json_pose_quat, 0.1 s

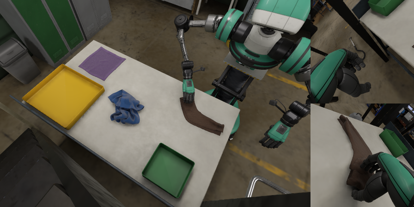R 437 -180 28, 10 10 -99, 70 70 14, 62, tips 15 9 124, 21 85 126, 4 85 125, -12 86 122, -27 87 109. L 480 295 150, -2 -1 -100, -100 0 2, 41, tips 15 -19 124, 21 -75 125, 4 -74 125, -13 -75 122, -28 -77 109. Base. Camera 1090 26 1044, -40 -30 -86, -62 79 1
{"right": {"position": [0.437, -0.180, 0.028], "rotation": [0.028, 0.381, 0.922, 0.067], "gripper": 0.062, "thumb": [0.015, 0.009, 0.124], "index": [0.021, 0.085, 0.126], "middle": [0.004, 0.085, 0.125], "ring": [-0.012, 0.086, 0.122], "little": [-0.027, 0.087, 0.109]}, "left": {"position": [0.480, 0.295, 0.150], "rotation": [0.010, 0.706, -0.708, -0.003], "gripper": 0.041, "thumb": [0.015, -0.019, 0.124], "index": [0.021, -0.075, 0.125], "middle": [0.004, -0.074, 0.125], "ring": [-0.013, -0.075, 0.122], "little": [-0.028, -0.077, 0.109]}, "base": [0.000, 0.000, 0.000]}

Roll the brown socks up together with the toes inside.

{"right": {"position": [0.437, -0.180, 0.023], "rotation": [0.029, 0.381, 0.922, 0.067], "index": [0.021, 0.086, 0.126]}, "left": {"gripper": 0.040, "index": [0.021, -0.074, 0.125], "middle": [0.004, -0.075, 0.125]}}
